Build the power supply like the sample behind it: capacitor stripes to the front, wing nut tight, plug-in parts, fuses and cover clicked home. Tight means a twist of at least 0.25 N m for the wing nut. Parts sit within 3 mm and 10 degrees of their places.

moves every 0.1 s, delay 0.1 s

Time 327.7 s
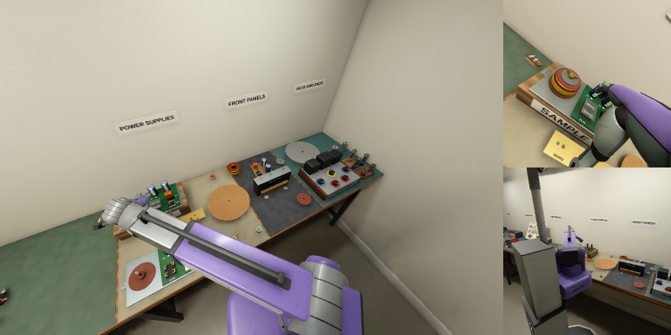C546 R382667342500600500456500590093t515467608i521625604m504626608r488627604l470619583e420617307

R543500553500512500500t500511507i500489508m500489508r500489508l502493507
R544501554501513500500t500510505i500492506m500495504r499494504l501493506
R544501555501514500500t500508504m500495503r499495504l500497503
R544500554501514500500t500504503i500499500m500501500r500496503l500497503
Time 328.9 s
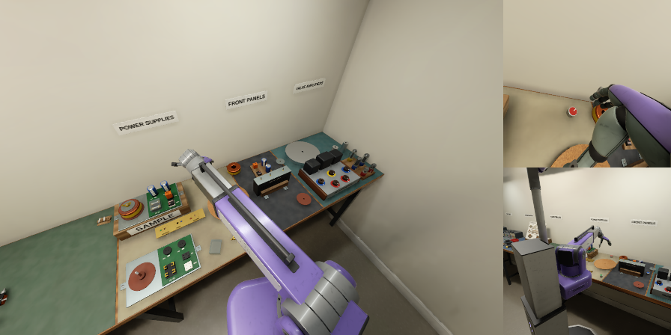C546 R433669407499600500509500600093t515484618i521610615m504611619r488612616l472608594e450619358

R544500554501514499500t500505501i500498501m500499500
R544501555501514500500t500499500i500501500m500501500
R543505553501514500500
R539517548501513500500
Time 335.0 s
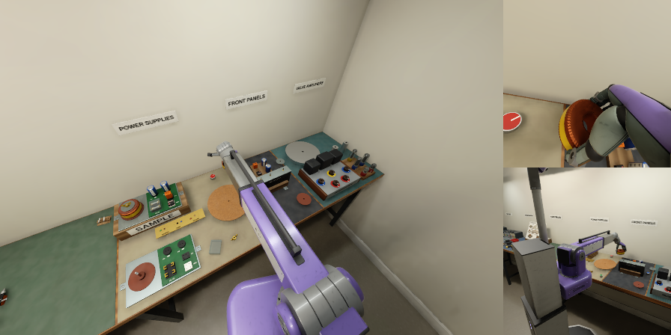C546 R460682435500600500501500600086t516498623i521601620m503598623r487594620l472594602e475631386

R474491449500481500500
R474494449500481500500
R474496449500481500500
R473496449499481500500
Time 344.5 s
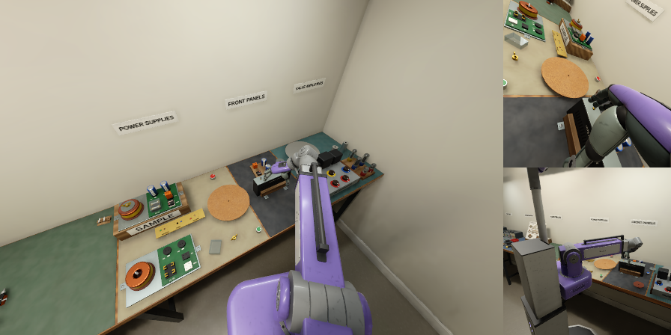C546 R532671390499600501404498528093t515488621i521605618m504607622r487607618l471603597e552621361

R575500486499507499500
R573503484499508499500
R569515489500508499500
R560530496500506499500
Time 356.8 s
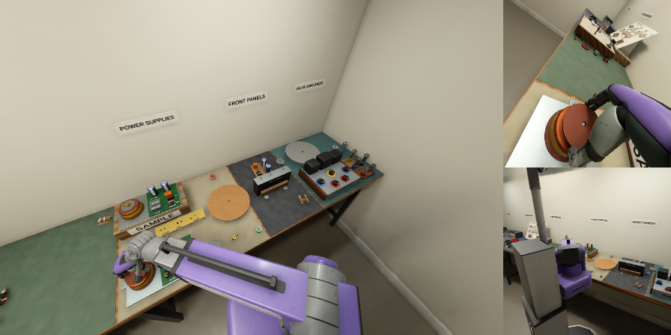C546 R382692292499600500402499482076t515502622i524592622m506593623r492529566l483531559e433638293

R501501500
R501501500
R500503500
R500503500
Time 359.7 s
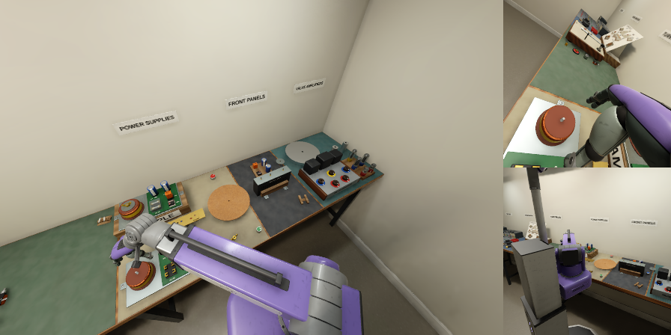C546 R389672301499600500401499486093t515493622i524601620m507602623r492530573l482531566e440622299

R533498565500510500500r499501503l500501502
R535500564500511500500l500501502
R538500563500511499500
R540500560500511499500
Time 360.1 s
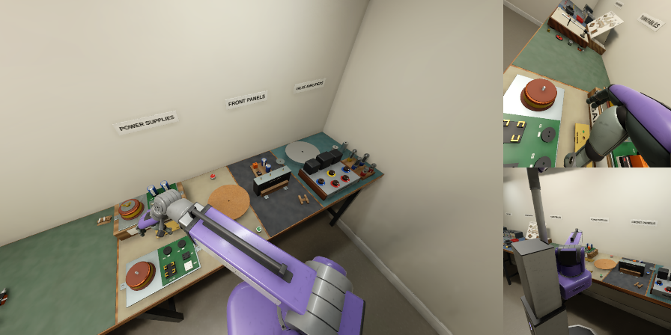C546 R402670325499600500400499499093t515493622i524600620m507602623r491532577l482532569e452620315

R543500558501511499500
R546500557501511500500
R548500554501510500500
R550500552501510499500
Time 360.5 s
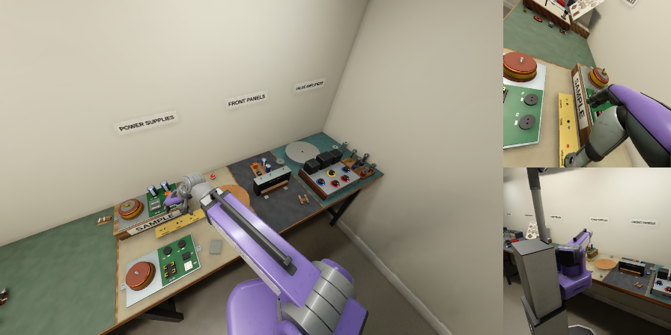C546 R418670348499600499401499514093t515493622i524600620m507602623r491532578l482532570e465620331

R552500550501511499500
R554500549501511499500
R555500546500511499500
R557500544500511499500
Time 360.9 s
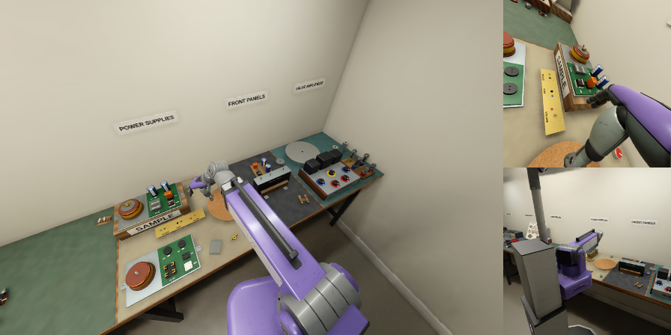C546 R438670369499600500404499528093t515493622i524600620m507602623r491532578l482532570e481620344

R559500542501511500500
R561500540501511500500
R563500537501512499500
R565500534500512499500
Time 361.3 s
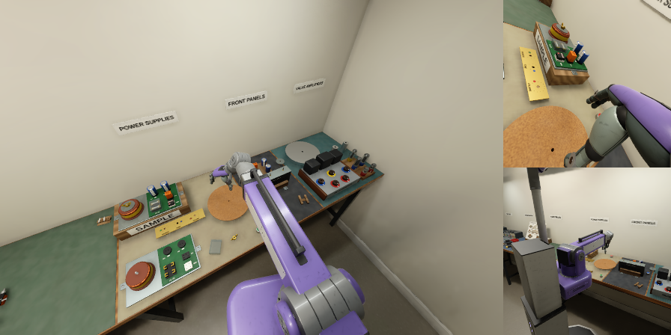C546 R461670386498600500409499542093t515493622i524600620m507602623r491532578l482532570e498620354

R564500535500512499500
R562500538500512499500
R557501544501513499500
R554500548501512499500
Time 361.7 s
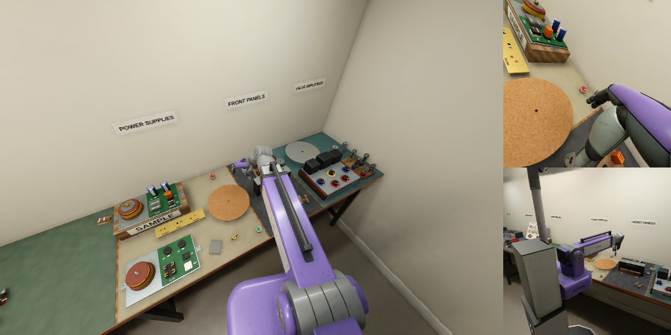C546 R486670400499600500417499556093t515493622i524600620m507602623r491532578l482532570e516620363

R551500551500512499500
R551500551500512499500
R552500552501512500500
R552500552501512500500
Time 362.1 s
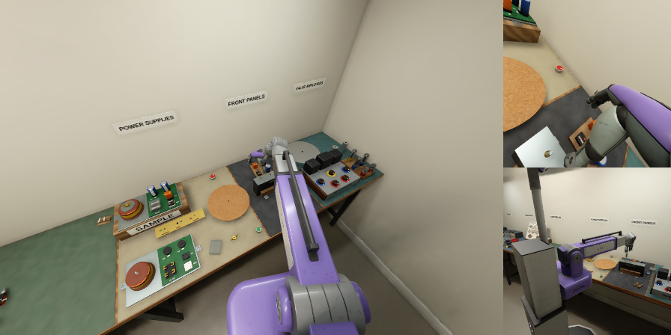C546 R506670420499600499428500569093t515493622i524600620m507602623r491532578l482532570e530620378

R551500551501512499500
R551501551500511499500
R551501551501511499500
R551505551501511500500
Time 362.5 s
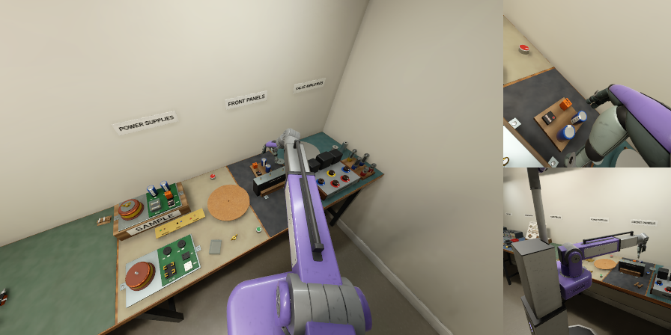C546 R526670440499600499439500580093t515493622i524600620m507602623r491532578l482532570e545620396

R546517545501509500500
R539532539500507499500
R524546524500505499500
R510552510501503499500
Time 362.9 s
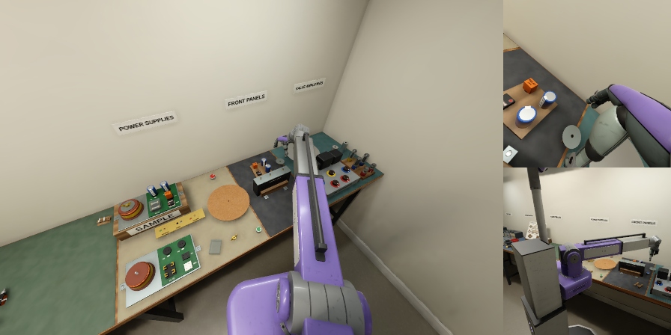C546 R544677459499600499450500586093t515493622i524600620m507602623r491532578l482532570e558626412

R503545501
R501532499501501500500
R500515499
hold
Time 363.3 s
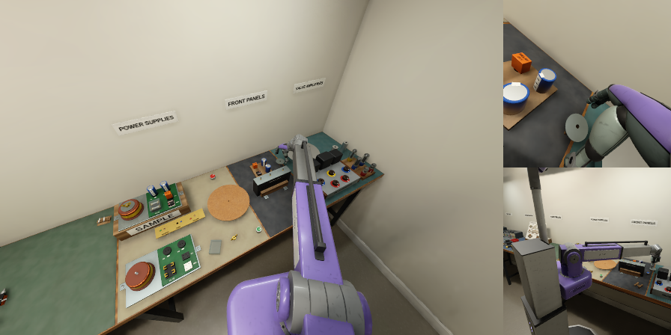C546 R547695462499600500452500588093t515493622i524600620m507602623r491532578l482532570e560641414

R500500499
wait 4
R500499498
hold
hold
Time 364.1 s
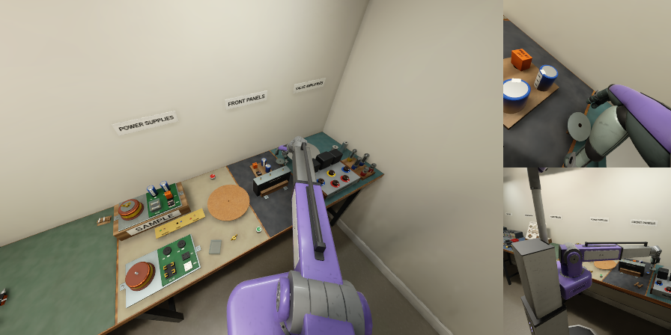C546 R546696462499600500453500588093t515493622i524600620m507602623r491532578l482532570e560643414

R500498499
hold
hold
R501504503t500503500m500496500
R501510507t500507500i500497501m500495500
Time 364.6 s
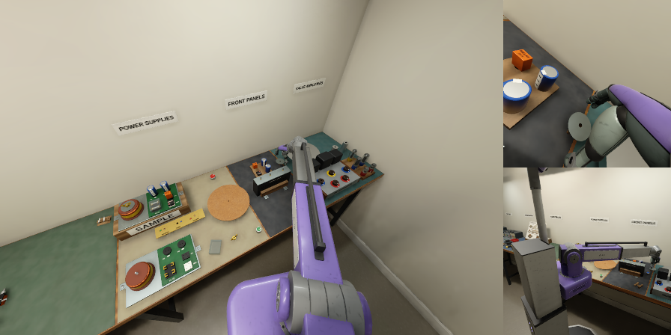C546 R546696461499600500453500588093t515493622i524600620m507602623r491532578l482532570e559643414

R501516510t500505500i500494502m500495500
R501517509t500504500i500492502m500495500
R501516506t500505500m500495500
R501512502t500505500i500503499m500497500r500499499l501500500
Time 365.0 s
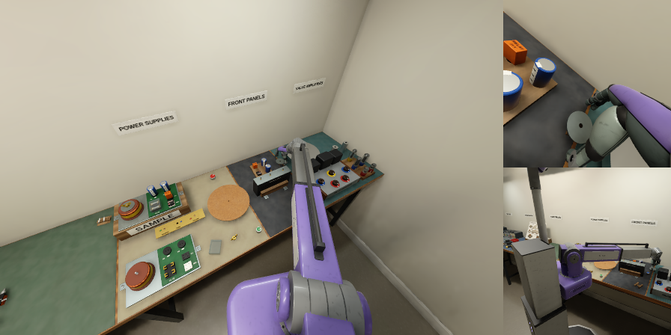C546 R547702465499600500453500588082t515499622i524595622m507596623r491532578l482532570e560648418

R500506499t499500500i500499500r500499500l501500501
Rt499499500
R500499499t500501500i500495501m500499500
Rt500502500
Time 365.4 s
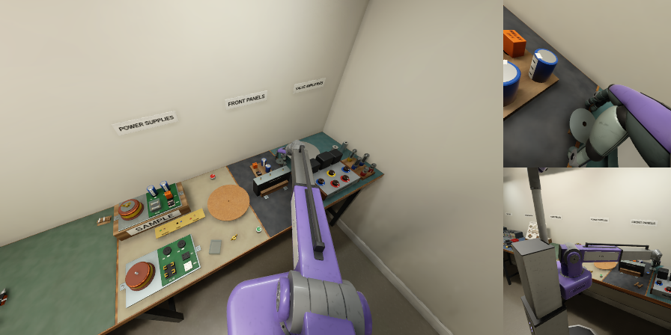C546 R547706466499600500453500588077t515501622i524593622m506593623r491531578l482532570e560651418

Ri500498501r500500499
Rt500502500i500491501m500497500
Rt500504500m500495500
Rt500504500i500494500m500495500
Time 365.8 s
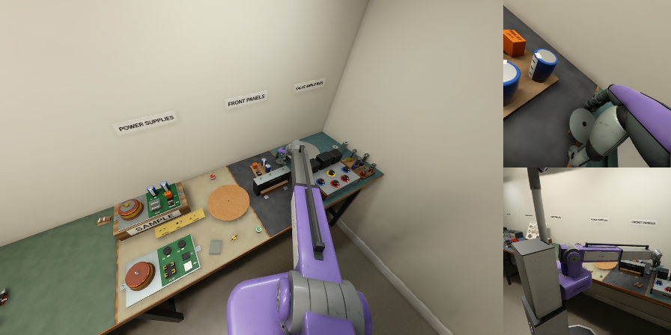C546 R547706466499600500453500588070t515504622i524586623m506591623r491531578l482532571e560651419

Rt500504500i500497500m500495500
Rt500503500i500497500m500495500
Rt500503500i500495500m500495500
Rt500504500m500495500
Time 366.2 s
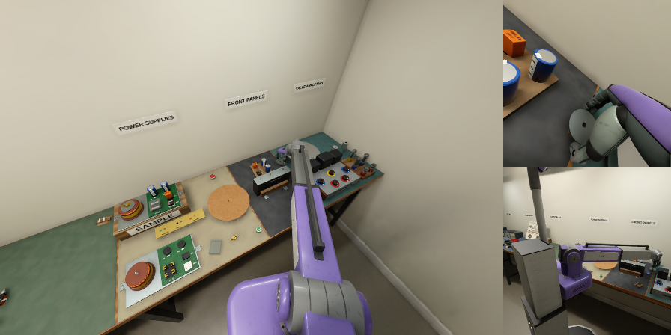C546 R547706466499600500453500588060t515508622i524581623m506585623r491531578l482532571e560651418

Rt500503500i500501500m500495500
Rt500499500m500495500
Rt500499500m500495500
Rt500505500i500498500m500499500
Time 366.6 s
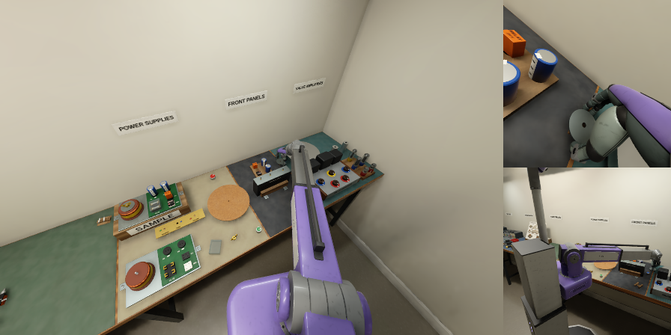C546 R547706466499600500453500588057t515509622i524581623m506580623r491531578l482532571e560651419

Rt500512499i499496500m500498500r500499496l501500497
Rt500514498i499495500m500497499l502499496
Ri499495500m500494499r500499496
Ri500494500r500499496l502499496
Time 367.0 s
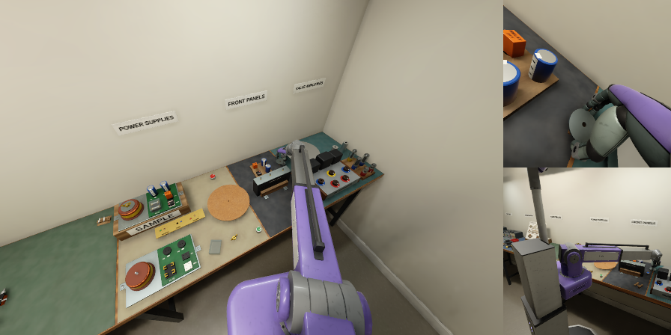C546 R547706466499600500453500588054t515512622i523581623m506581623r491531576l482531567e560651419

Rt500509499i500493500m500493499r500499496l501499496
Rr500499496l501499496
R500497499r500499496l501500496
R501487499r500499496l501500497
R501474499
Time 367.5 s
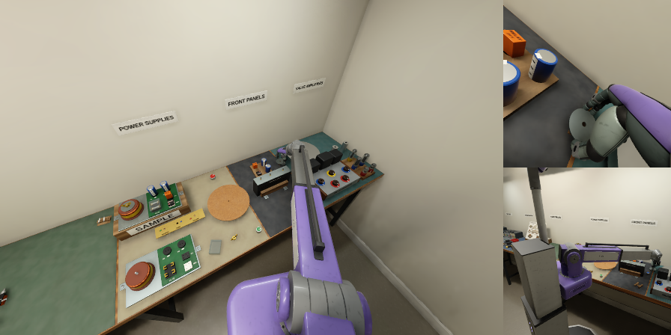C546 R547705466499600500453499588054t515512622i524581623m506581623r491529572l483530562e560651418

R501457499500497500500t500510499r500499496l500500498
R500444498500494500500
R500436493500490500500r500500496l500501498
R499436483500487500500
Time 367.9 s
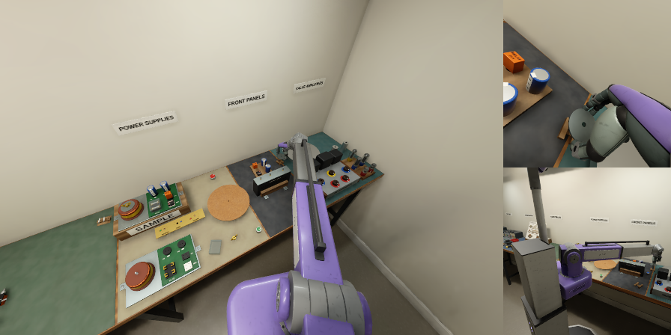C546 R547691466499600500449499586054t515512622i524580623m506581623r492528568l483530559e561638419

R497447465500486500500
R494461449500485500500r500500497
R492478438500485500500
R492489433500485500500
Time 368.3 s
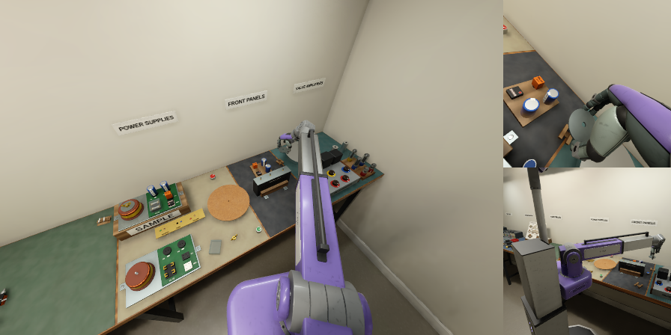C546 R546669453500600501434499575054t515512622i524580623m506580623r492529566l483531557e562619410

R492496430499485500500
R492499430499485501500
R492501430499485501500
R492503430499485500500
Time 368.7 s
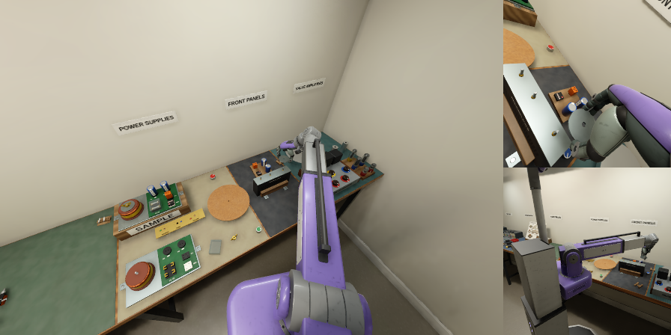C546 R543666427500600501420499560054t515511622i524580623m506580623r492528565l483531557e562617388

R493506435499488500500
R494510444499491500500
R495514460499494501500
R497515476
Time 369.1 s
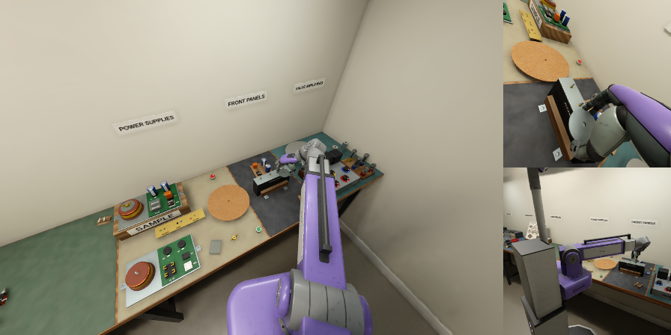C546 R540668401500600501411499546054t515511622i524580623m506580623r492528565l483531557e561619367

R499510490499499500500
hold
R500501499
hold
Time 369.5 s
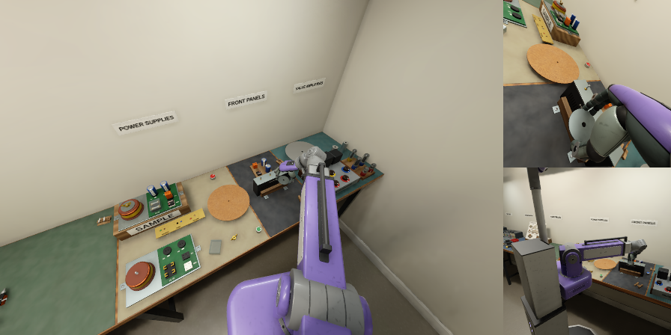C546 R539673395499600501410499543054t515511622i524580623m506580623r492528565l483531557e560622362

hold
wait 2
B499503500
B497507500
B494512500
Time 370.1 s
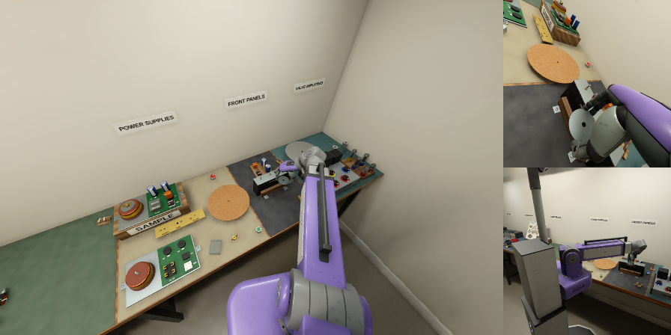C546 R539673395499600500410499543054t515511622i524580623m506580623r492528565l483531557e560623362

B492517500
B490523500
B488528500
B486532499
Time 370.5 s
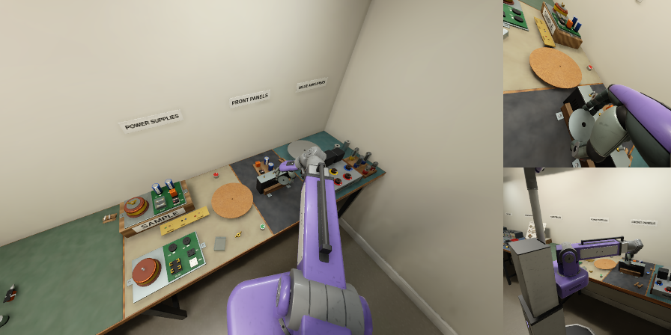C546 R539673395499600500410499543054t515511622i524580623m506580623r492528565l483531557e559623362

B484537499
B482541500
B481545500
B479549499
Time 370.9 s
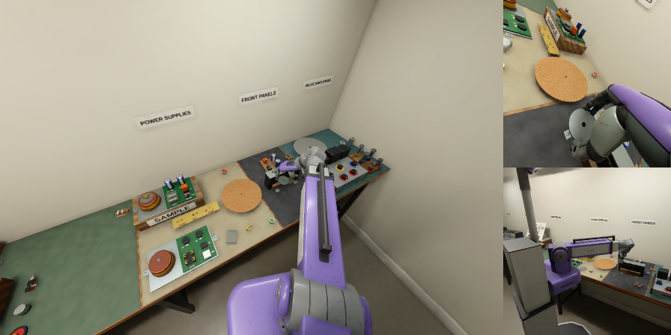C546 R539673395499600500410499543054t515511622i524580623m506580623r492528565l483531557e560623362

B477553499
B476554500
B475558500
B474560499
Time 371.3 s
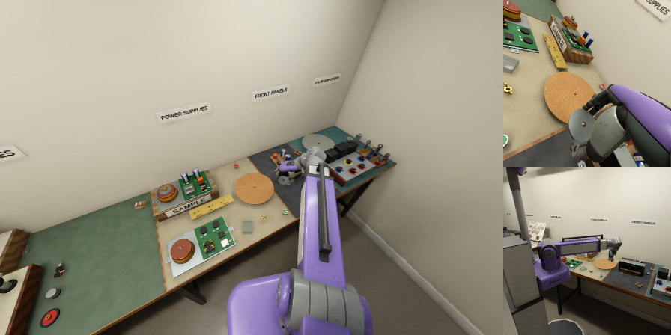C546 R539673395499600500410499543054t515511622i524580623m506580623r492528565l483531557e560623362

B473562499
B472563500
B472564500
B472565499
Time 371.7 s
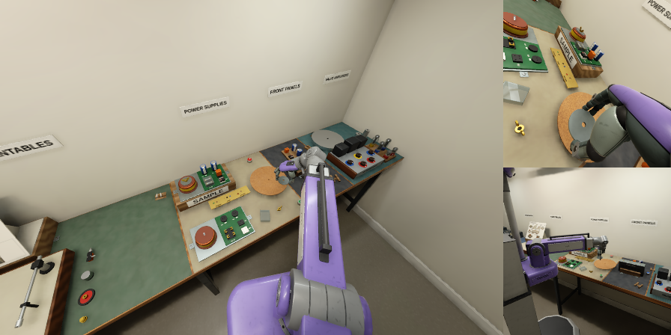C546 R539673395499600500410499543054t515511622i524580623m506580623r492528565l483531557e560623362

B472565499
B472565499
B472565500
B472563500
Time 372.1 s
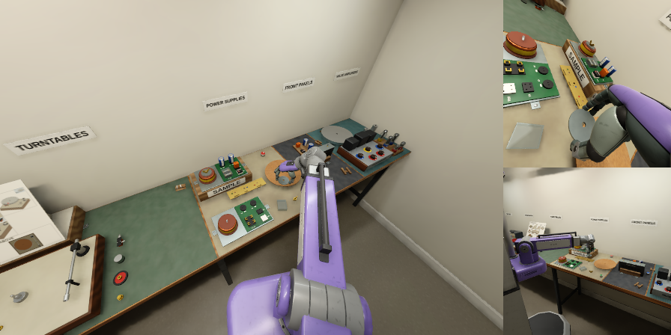C546 R539673395499600500410499543054t515511622i524580623m506580623r492528565l483531557e560623362

B472563499
B474560499
B475558500
B476556500
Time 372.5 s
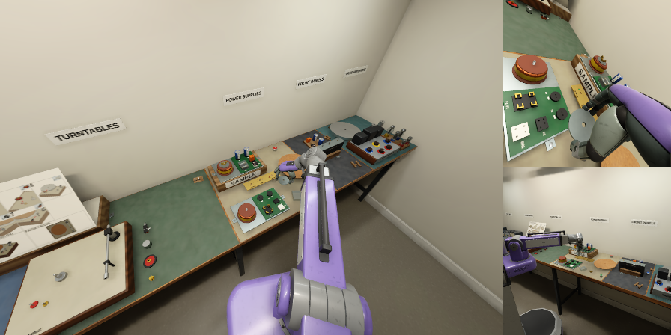C546 R539673395500600500410499543054t515511622i524580623m506580623r492528565l483531557e560623362

B477553499
B478550499
B480546500
B482543500
